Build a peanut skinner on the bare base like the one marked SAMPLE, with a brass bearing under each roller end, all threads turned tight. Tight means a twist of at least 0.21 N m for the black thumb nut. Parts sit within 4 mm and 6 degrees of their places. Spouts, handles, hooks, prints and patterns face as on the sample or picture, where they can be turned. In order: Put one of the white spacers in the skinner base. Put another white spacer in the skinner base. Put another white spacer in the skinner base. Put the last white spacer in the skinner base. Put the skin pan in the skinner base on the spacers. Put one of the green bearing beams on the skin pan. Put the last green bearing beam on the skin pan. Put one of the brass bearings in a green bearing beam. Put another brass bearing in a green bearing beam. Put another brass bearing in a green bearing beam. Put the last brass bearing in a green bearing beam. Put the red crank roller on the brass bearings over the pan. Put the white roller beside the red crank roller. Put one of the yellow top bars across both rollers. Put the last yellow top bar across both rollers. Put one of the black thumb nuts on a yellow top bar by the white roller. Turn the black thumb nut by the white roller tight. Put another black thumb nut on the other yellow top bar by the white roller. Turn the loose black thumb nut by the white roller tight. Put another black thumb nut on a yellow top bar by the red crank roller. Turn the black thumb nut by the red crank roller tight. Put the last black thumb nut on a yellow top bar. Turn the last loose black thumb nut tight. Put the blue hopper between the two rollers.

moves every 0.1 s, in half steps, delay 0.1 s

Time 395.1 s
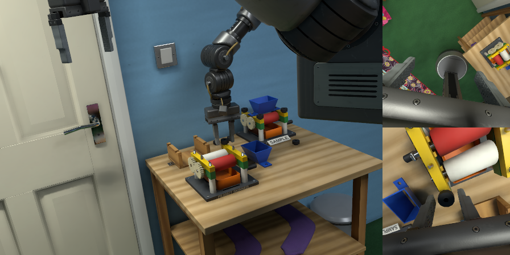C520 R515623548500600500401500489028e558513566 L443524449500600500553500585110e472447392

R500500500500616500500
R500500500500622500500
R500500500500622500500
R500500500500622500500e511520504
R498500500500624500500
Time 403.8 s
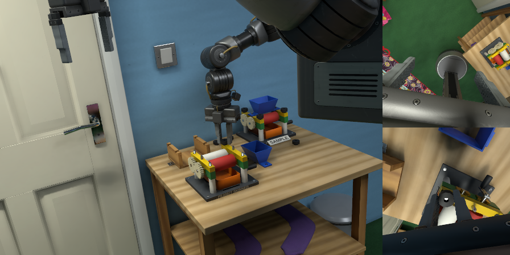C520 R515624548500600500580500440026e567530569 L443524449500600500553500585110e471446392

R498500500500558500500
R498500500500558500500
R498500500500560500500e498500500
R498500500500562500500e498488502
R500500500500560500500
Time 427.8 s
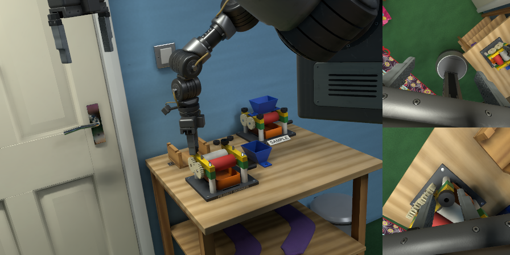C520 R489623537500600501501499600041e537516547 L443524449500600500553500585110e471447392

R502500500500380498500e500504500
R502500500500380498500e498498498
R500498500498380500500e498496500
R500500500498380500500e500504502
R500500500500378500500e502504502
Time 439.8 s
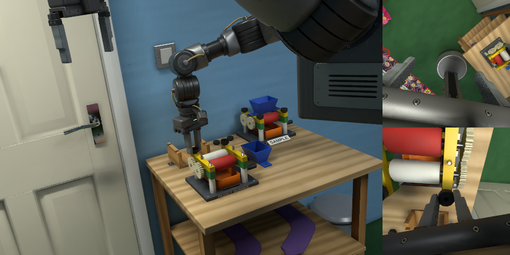C520 R489623537500600500425500434027e544535550 L443524449500600500553500585110e472447392

R500500500500474500500
R500500500500432500500e494480501
R500500498500396500500
R500500498500382500500
R502500498500378500500
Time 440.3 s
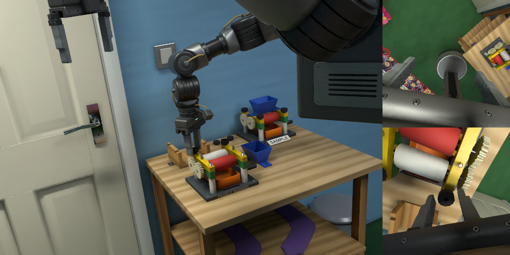C520 R489624537500600500464500407041e542531550 L443524449500600500553500585110e471447392

R500498500500378500500
R500500500500380498500e487468495
R500500500500380498500
R500498500500380500500
R500498500500380500500
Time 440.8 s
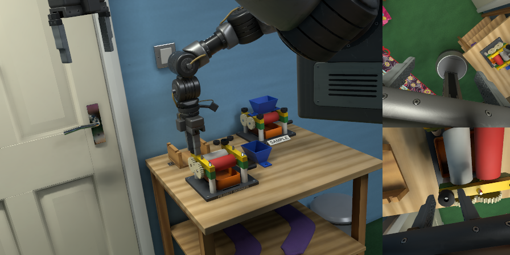C520 R489624537500600501561500421041e540524549 L443524449500600500553500585110e471447392

R500500500500380500500
R502500500500380498500e486466489
R500500500500380500500
R500498500500378500500
R500500500500378500500e491482494
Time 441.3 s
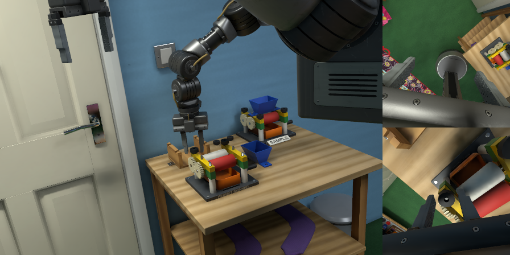C520 R489624537500600501599500511041e537517547 L443524449500600500553500585110e471447392

R500498500500380498500e495494495
R502500500500380498500e500504500
R502500500500380500500e500500502
R500500500498380500500e504502503
R500500500498380500500e500504502
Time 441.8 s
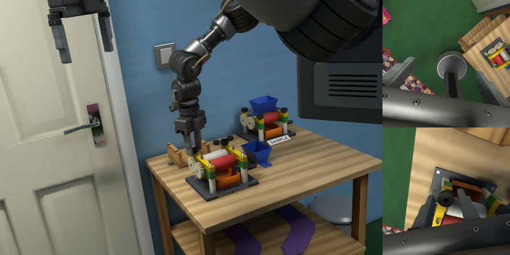C520 R489623537500600501542499591041e537516547 L443524449500600500553500585110e471447392

R500500500500378500500e500504502
R500500500500378500500e498494498
R500500500500378500500e498500500
R500500498500380500500e498500500
R500500500500380500500e502504502
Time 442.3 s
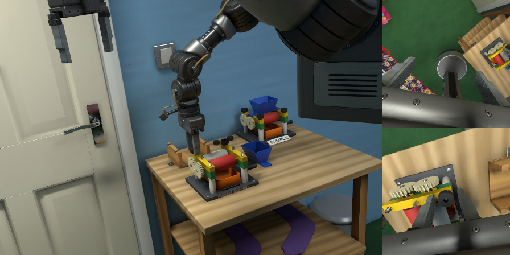C520 R489624537500600500436500577041e537517547 L443524449500600500553500585110e471447392

R500498500500380500500e496498499
R502500500500380498500e498498498
R500498500500380498500
R500500500500404500500
R500498500500446500500
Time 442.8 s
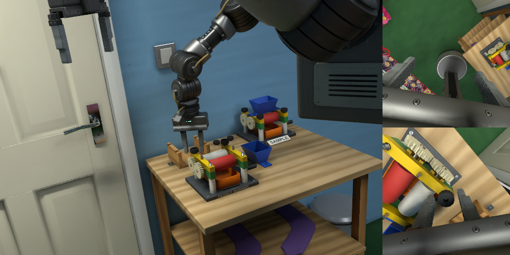C520 R489624537500600501400500497041e536514546 L443524449500600500553500585110e472447392

hold
hold
hold
R500500500500500500477
R500500500500508500500
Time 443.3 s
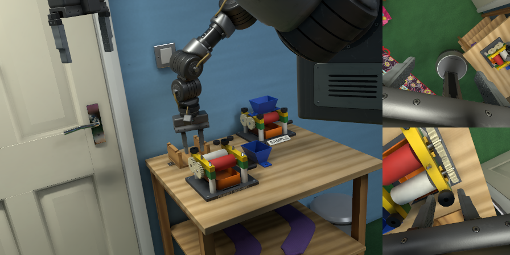C520 R489623537500600501401500483037e536514546 L443524449500600500553500585110e472447392

R500500498500546500500
R500500498500588500500
R500500498500612502500
R498500498500618502500
R498500498500618502500
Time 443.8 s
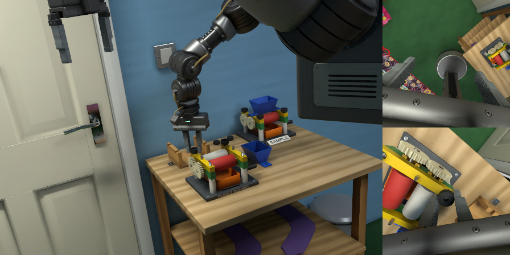C520 R489624537501600501412500548028e538519548 L443524449500600500553500585110e471447392

R498500500500620502500
R498500500500620502500
R498500500502620502500
R498500500502620502500
R498500500502618502500
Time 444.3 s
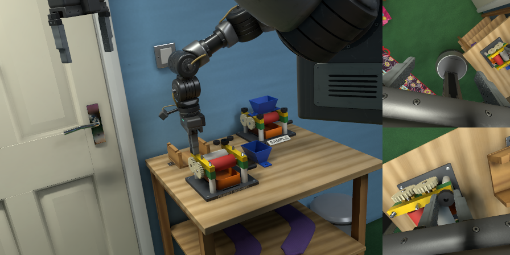C520 R489624537501600500504500600028e541526550 L443524449500600500553500585110e472447392

R498500500502618502500
R498500500502618500500
R498500502502618500500
R498500502502618500500e504510499
R498500502502618500500
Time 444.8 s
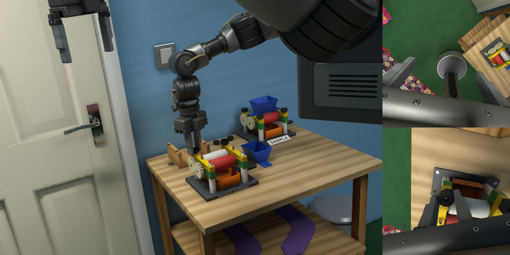C520 R489624537500600500581500559028e543532550 L443524449500600500553500585110e472447392

R498500502502620500500e502496500
R498500502502618500500e496496497
R500500502502614500500
R500500502502594500500e498508498
R500500502502572500500e498498500
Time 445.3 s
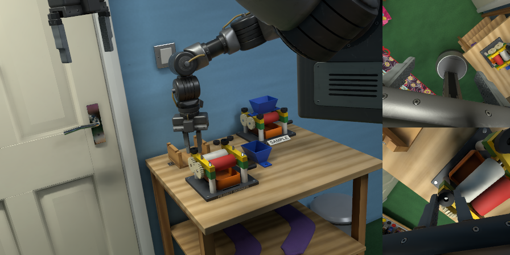C520 R489624537500600500593500463028e543533550 L443524449500600500553500585110e471447392

R500500502502560500500
R500500502502558500500e498496500
R500500502502556500500
R500500502500556500500e496492499
R500500502500558500500
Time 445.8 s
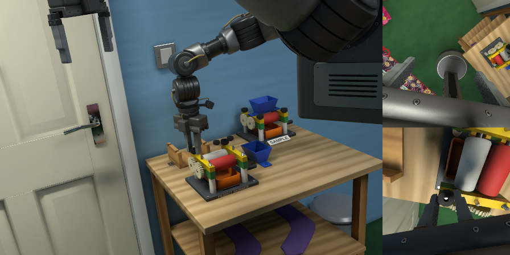C520 R489624537501600500569500427028e542532550 L443524449500600500553500585110e471447392

R500500500500558500500
R500500500502558500500e498498500
R500500500502558500500
R500500500500556500500
R498500500500556502500e502508500
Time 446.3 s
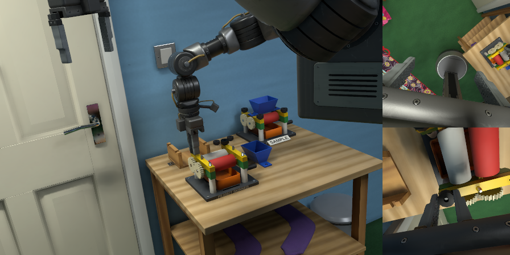C520 R489624537501600501523500403026e542533550 L443524449500600500553500585110e471447392

R500500500500556502500e500498502
R500500500500556502500
R500500500500544500500
R500500500500532500500
R500500500500518500500
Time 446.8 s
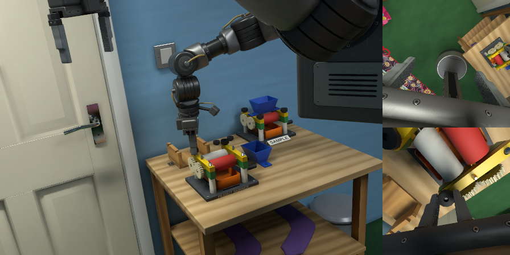C520 R489624537500600500490500401027e543533550 L443524449500600500553500585110e471447392

hold
hold
R500500500500504500513
hold
hold
hold
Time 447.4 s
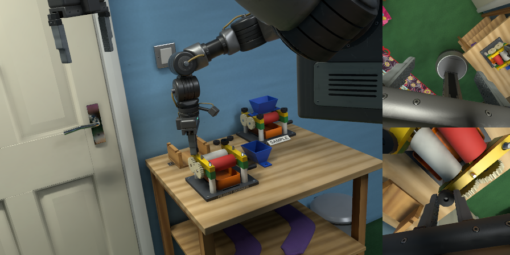C520 R489624537500600500488500401040e543533550 L443524449500600500553500585110e471447392

R500496500e498490502
R502476502500496498500e497470505
R505456507501488496500e494450509
R515452528499478494500e499440516
R528462551500468490500e501434516
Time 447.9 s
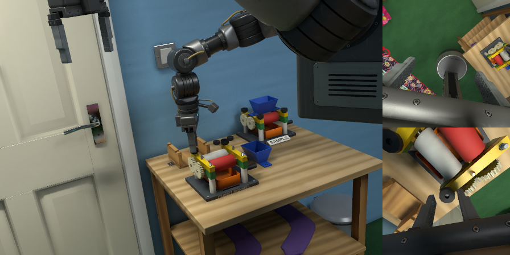C520 R490617539502600501495501400040e542525551 L443524449500600500553500585110e471447392

R537478569499462487500e501446515
R539494576501460486500e505462507
R539508578501460486500e505488505
R537512577502460488500e507494506
R537516575504460489500e503502505
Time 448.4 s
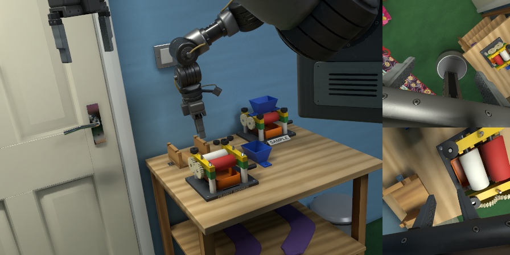C520 R499616557513599504528500404040e543518554 L443524449500600500553500585110e472447392

R537516575504460489500e504506503
R537522575507460487500e504518499
R537524575506460489500e504516503
R535524575508462489500
R535526577508460489500
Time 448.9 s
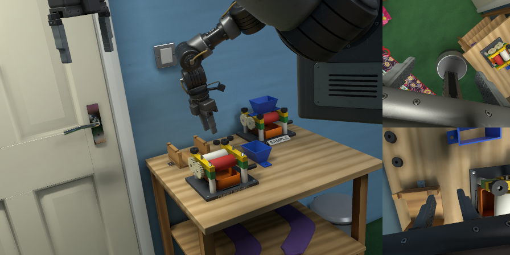C520 R507621575519597514558500419040e544520555 L443524449500600500553500585110e471447392

R535526575508460489500e513528507
R534528573508460491500e520532512
R533528574510462492500e526534514
R531530576512460492500e528536514
R531532574512460492500e532536515
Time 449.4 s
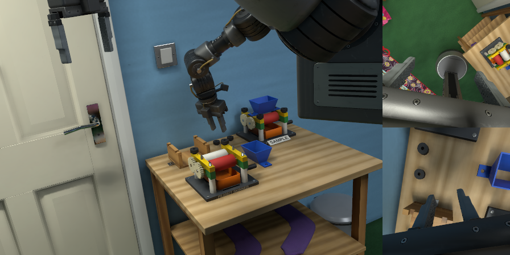C520 R515628594520594528582500443040e549528557 L443524449500600500553500585110e471447392

R532532572511460494500e537532520
R530532572511460496500e540530523
R530534572513460497500e544532524
R526536569513462497500e543534519
R524536562511464496500e540536515
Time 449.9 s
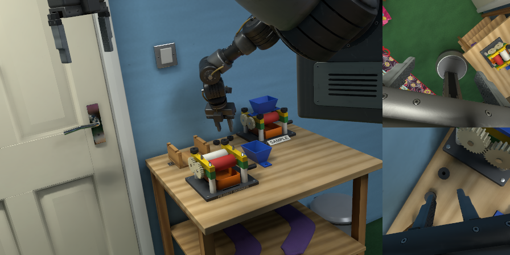C520 R522636610513590541595500470040e558536562 L443524449500600500553500585110e471447392

R517532545509472498500e531530509
R511526527506482499500
R502516511504490501500
hold
R500500500
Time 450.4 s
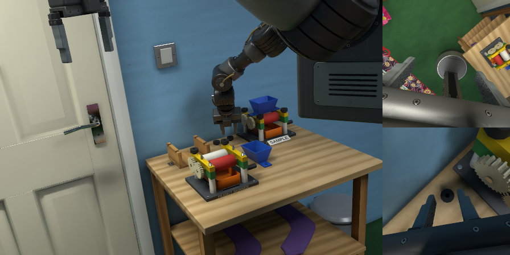C520 R525642618506588548599500487040e562541562 L443524449500600500553500585110e471447392

hold
hold
R500500500500500500510
hold
hold
hold
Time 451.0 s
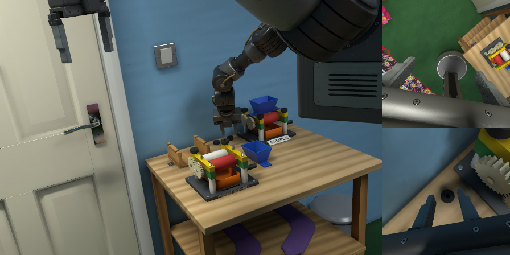C520 R525642618506588548599500487050e562541562 L443524449500600500553500585110e471447392

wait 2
R500508500
R502522500
R502530498
R502524498
R500516500
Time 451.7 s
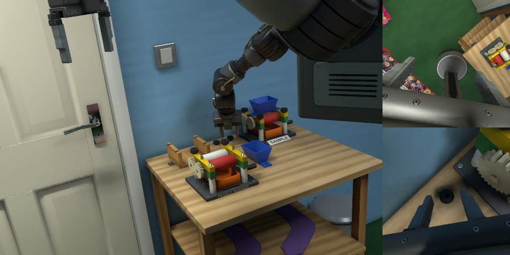C520 R525646618506588548599500487050e560546559 L443524449500600500553500585110e471447392

R500510500
R500506500
hold
R500502500
hold
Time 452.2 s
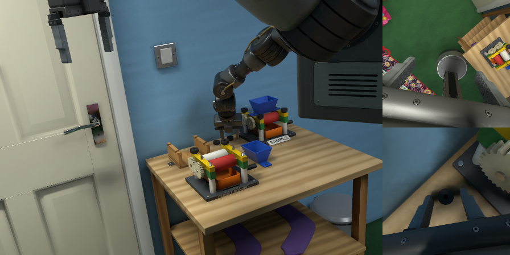C520 R525648618506588548599500487050e560548558 L443524449500600500553500585110e471447392

hold
R500498500500502500469
hold
hold
hold
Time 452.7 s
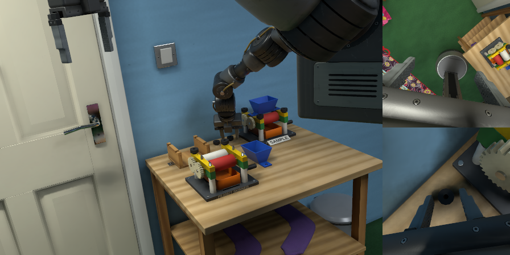C520 R525648618507588547599500486033e559548557 L443524449500600500553500585110e471447392

hold
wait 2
R500498500
R500494500500498500500
R500476498500492500500
R499458494500484500500
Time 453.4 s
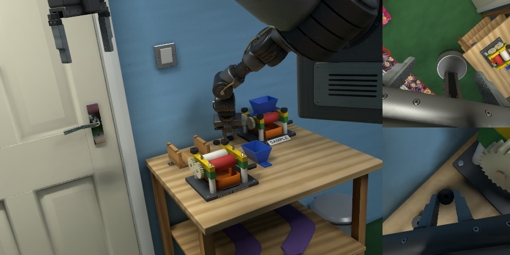C520 R525647618506588548599499489028e561546560 L443524449500600500553500585110e471447392

R499438477500474502500
R499428457500466502500
R501426439500462500500
R501436429498460500500
R500446420498460498500
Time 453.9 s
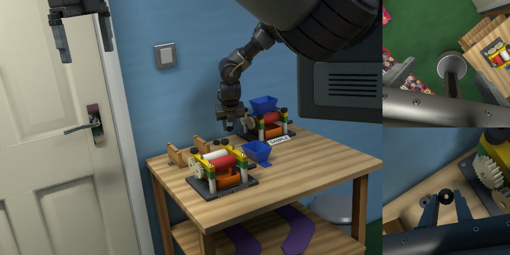C520 R525631607492588548599500516028e575526574 L443524449500600500553500585110e471447392

R499454416498460500500e550468523
R499460410500458500500
R501464410500458500500
R499466406500458500500
R499470406500460500500
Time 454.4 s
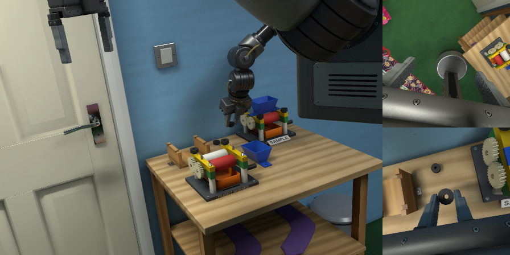C520 R525621588478588543589500546028e585519578 L443524449500600500553500585110e471447392

R500476404500460500500
R500478402498460500500
R500480402498460498500e494488501
R502482402500460500500e490492498
R501486400500460500500e482496496
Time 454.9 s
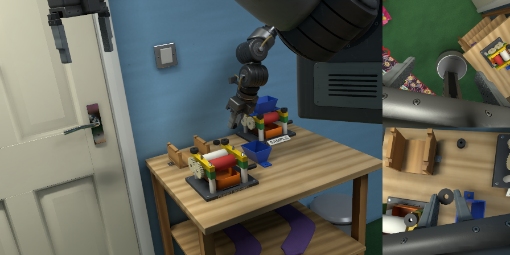C520 R525615562464588532565500576028e586516579 L443524449500600500553500585110e471447392

R501488400500460500500
R501490400500460500500
R503494398500458500500
R503498398498458500500
R504504403498460500500
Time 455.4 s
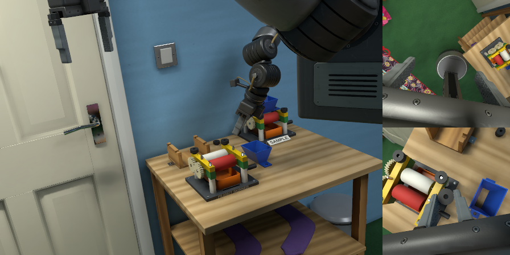C520 R526613540456588519539499592028e580519577 L443524449500600500553500585110e471447392

R502512413500464500500
R502518425500470500500e474532486
R500522451500480500500e488530491
R501524478500488500500e506526499
R501516494
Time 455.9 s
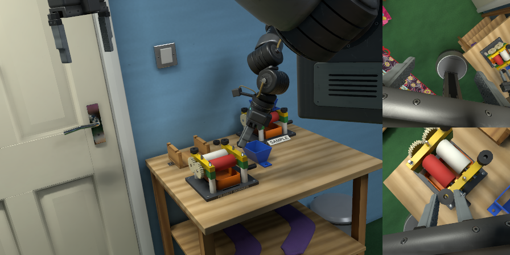C520 R527617522453588508515499599028e576526574 L443524449500600500553500585110e471447392

hold
hold
hold
hold
R500504500
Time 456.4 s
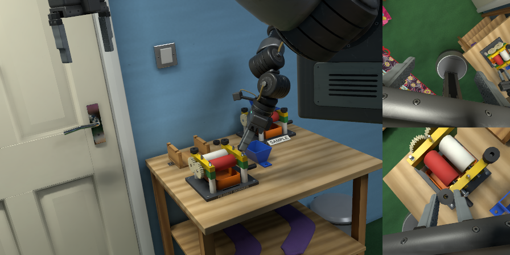C520 R527618522452588507513499599028e577527574 L443524449500600500553500585110e471447392

R502506500498500500500
R502510500
R500512500
R500514500
R500512500
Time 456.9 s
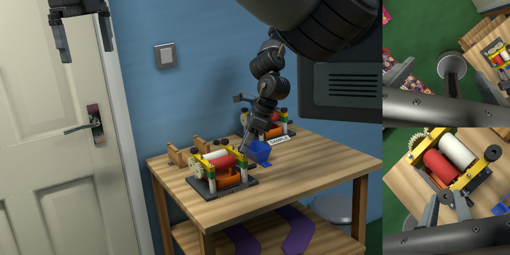C520 R527620522453588506513500599028e578529574 L443524449500600500553500585110e471447392

hold
hold
hold
R500504500500500500513
hold
hold
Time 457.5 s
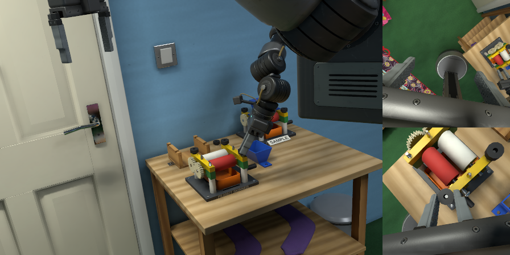C520 R527621522452588507514500599028e579530575 L443524449500600500553500585110e471447392

hold
R498500500500500498500
R498498498497500487500
R498498498495498474500
R500500500495500464500
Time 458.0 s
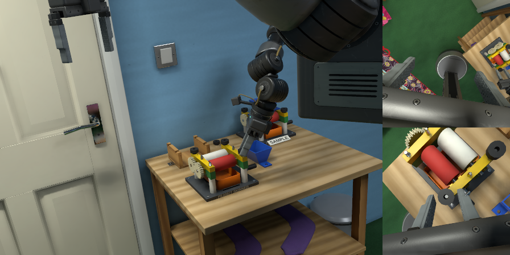C520 R527622522459591505513501599041e573527573 L443524449500600500553500585110e471447392

R500502500496500462500
R500502500496500462500
R502502500496500462500
R502502502496500462500
R502502500497494465500
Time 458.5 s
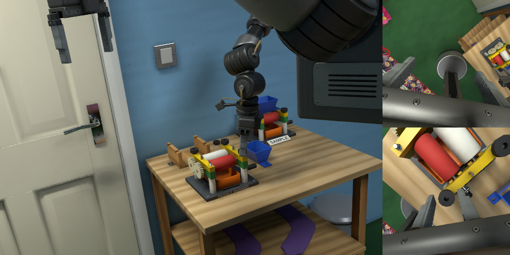C520 R527622522490599501513500599041e558519566 L443524449500600500553500585110e471447392

R500502500499456477500e462478476
R500500498500414490500
R500500500500390498500
R502500498500384500500e498504498
R500500500500384500500
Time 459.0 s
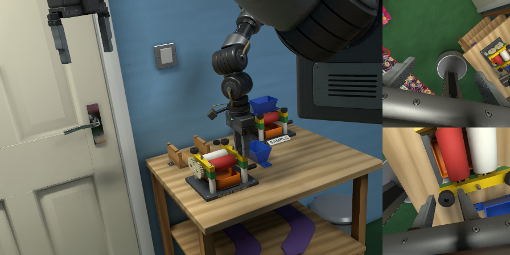C520 R527622522500600500441500581041e553515563 L443524449500600500553500585110e471447392

R500500500500384500500
R500500500500382500500e504504503
R500500500500382500500
R500500500500382500500
R500500500500384502500
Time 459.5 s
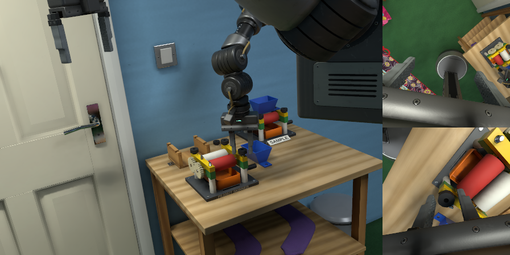C520 R527622522500600500400500504041e553516562 L443524449500600500553500585110e471447392

R500498500500382500500
R500498500500390500500
R500498500500426500500
hold
R500500500500494500500
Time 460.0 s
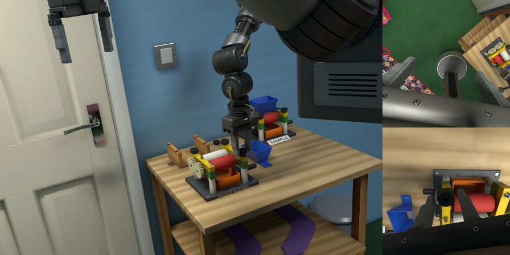C520 R527622522500600500422500437041e551513562 L443524449500600500553500585110e471447392

hold
hold
R500500500500502500478
R500500500500510500500
R500500500500548500500
R500500500500590500500
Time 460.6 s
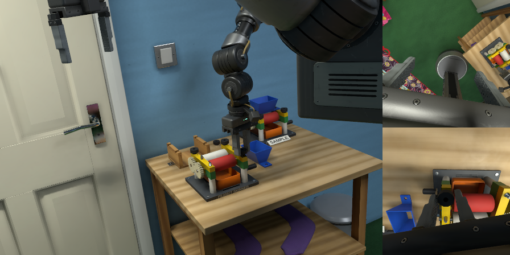C520 R527622522500600500411500454028e552514562 L443524449500600500553500585110e471447392

R500500498500614500500
R500500498500620500500
R500500498500624500500e511518506
R500500498500624500500
R500500498500624500500e507514504
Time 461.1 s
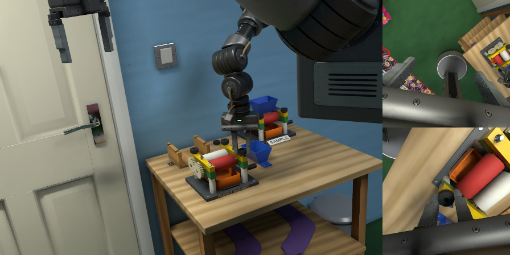C520 R527622522500600500415500552028e555518564 L443524449500600500553500585110e471447392

R498500498500622500500
R498500498500624500500
R498500498500624500500
R498500500500622500500e509516504
R498500500500622500500
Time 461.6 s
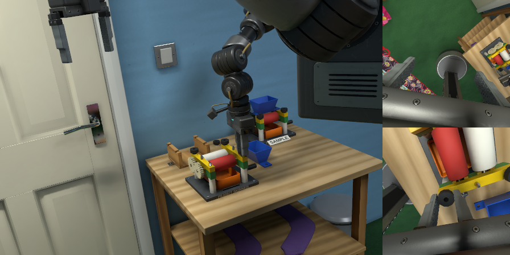C520 R527622522500600500502500600028e557522565 L443524449500600500553500585110e471447392

R498500500500624500500
R498500500500624500500e509514504
R498500500500624500500
R498500500500624500500
R498500500500624500500e508516502
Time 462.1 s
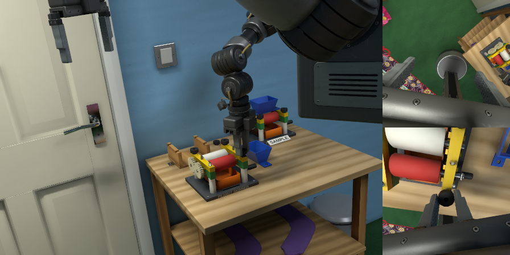C520 R527622522500600500587500548028e559527565 L443524449500600500553500585110e471447392

R498500500500624500500
R500500500500624500500
R500500500500624500500e502502500
R500500500500622500500e494488499
R500500500500624500500
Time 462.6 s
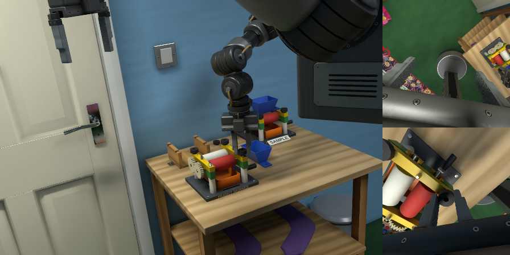C520 R527623522500600500586500449028e560528566 L443524449500600500553500585110e471447392

R500500500500624500500
R500500500500624500500e500500500
R500500500500624500500e494490499
R500500500500622500500
R500500500500624500500
